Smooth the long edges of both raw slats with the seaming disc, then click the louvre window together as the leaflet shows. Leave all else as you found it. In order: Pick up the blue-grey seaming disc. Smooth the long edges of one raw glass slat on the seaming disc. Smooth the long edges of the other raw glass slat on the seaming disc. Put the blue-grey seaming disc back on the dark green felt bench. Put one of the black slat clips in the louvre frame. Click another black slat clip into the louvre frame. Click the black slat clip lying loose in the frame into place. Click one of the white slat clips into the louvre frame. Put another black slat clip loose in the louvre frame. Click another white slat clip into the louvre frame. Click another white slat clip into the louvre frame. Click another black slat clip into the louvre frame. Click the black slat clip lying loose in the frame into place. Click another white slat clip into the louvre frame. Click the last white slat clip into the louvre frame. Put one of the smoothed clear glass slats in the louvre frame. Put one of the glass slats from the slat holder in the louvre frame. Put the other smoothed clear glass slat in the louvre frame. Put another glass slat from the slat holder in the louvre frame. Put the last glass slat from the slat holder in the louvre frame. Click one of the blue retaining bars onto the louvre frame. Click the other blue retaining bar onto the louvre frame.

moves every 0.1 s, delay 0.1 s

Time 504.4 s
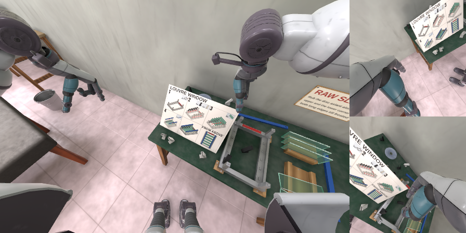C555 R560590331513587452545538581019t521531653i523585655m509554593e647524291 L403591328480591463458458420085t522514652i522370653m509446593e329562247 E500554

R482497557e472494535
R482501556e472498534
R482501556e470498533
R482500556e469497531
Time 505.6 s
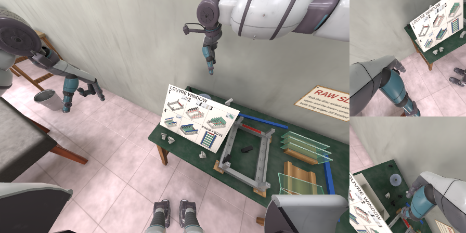C555 R541590387528586458516539591019t521531653i523585655m509554593e616522321 L403591329480591463458458420085t522514652i522370653m509446593e329562247 E500554

R490501529501479501500e489500508
R489502528500479501500e488500508
R490501527501480500500e488501508
R490500527501480500500e488503508
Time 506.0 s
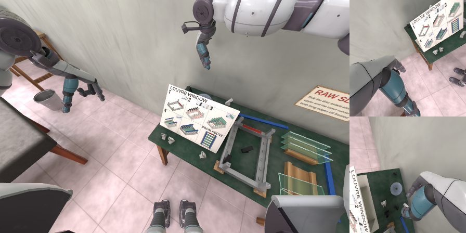C555 R537589399538586467489539591019t521531653i523585655m509554593e611522324 L403591328480591463458458420085t522514652i522370653m509446593e329562247 E500554

R490502528501480500500e488504508
R491504528500479500500e488506508
R491506527500479500500e488507507
R492511526500480501500e490509507
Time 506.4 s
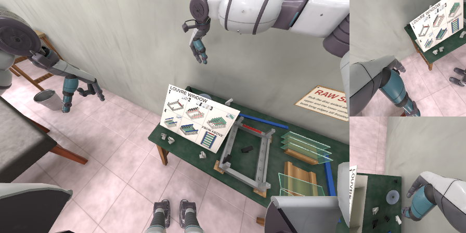C555 R533590411546586479464540584019t521531653i523585655m509554593e605524328 L403591329480591463458458420085t522514652i522370653m509446593e329562247 E500554

R492513523501481501500
R495511514501488500500
R498504505501495500500
hold
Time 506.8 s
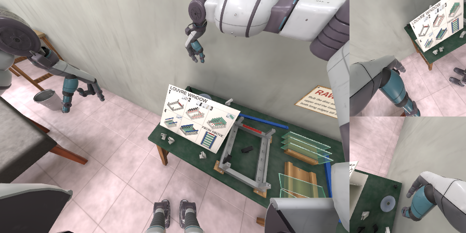C555 R531593417549586488450540577019t521531653i523585655m509554593e602526329 L403591328480591463458458420085t522514652i522370653m509446593e329562246 E500554

R501501499
hold
hold
hold
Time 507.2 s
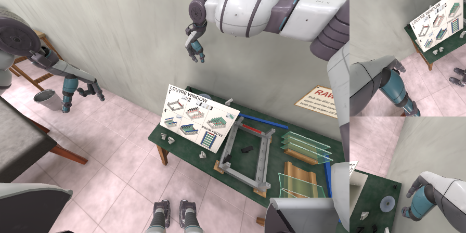C555 R531594417549586488449539577019t521531653i523585655m509554593e603527329 L403591328480591463458458420085t522514652i522370653m509446593e329562247 E500554

R500500501
R501500501
hold
hold
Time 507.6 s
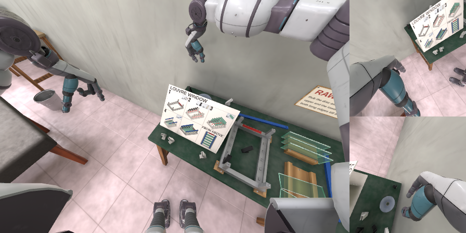C555 R531594417549586488449539577019t521531653i523585655m509554593e603527329 L403591328480591463458458420085t522514652i522370653m509446593e329562247 E500554

hold
R497509507500492500500
R494519513500484500500
R494527514499480500500
R496528511500480500500
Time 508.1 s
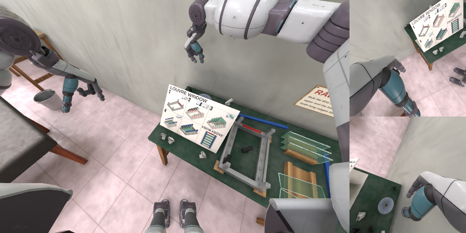C555 R530599421550586495439540569019t521531653i523585655m509554593e601532331 L403591328480591463458458420085t522514652i522370653m509446593e329562247 E500554

R498528508500480500500e500515500
R499530505500480499500e501515500
R498529505500480500500e501516500
R497532504500480500500
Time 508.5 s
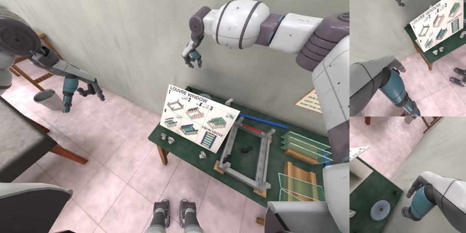C555 R529608425550586507424540551019t521531653i523585655m509554593e601536331 L403591329480591463458458420085t522514652i522370653m509446593e329562247 E500554

R498530506501480500500
R499529507500480500500
R499531505500480500500
R498530505500480500500
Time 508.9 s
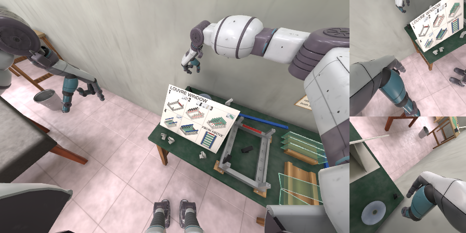C555 R528623427546586522412541525019t521531653i523585655m509554593e600547331 L403591328480591463458458420085t522514652i522370653m509446593e329562247 E500554

R499530505500480500500e495517500
R499530506500480500500
R498529506501480500500
R498531505500480499500
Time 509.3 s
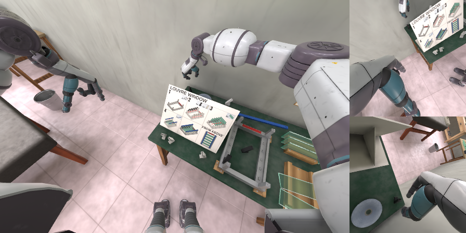C555 R527633430539586533409541502019t521531653i523585655m509554593e598552331 L403591329480591463458458420085t522514652i522370653m509446593e329562247 E500554

R499531506500480499500
R499529507501480500500
R499530506501480500500
R500531507500480499500e484518503
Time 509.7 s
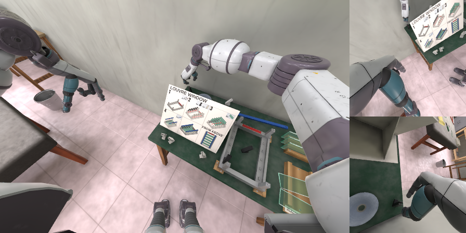C555 R526647433527586544413541473019t521531653i523585655m509554593e593564332 L403591329480591463458458420085t522514652i522370653m509446593e329562247 E500554

R502533510500481499500e478519504
R502535512500483499500e475521504
R501524509501489500500e482515502
R500510504
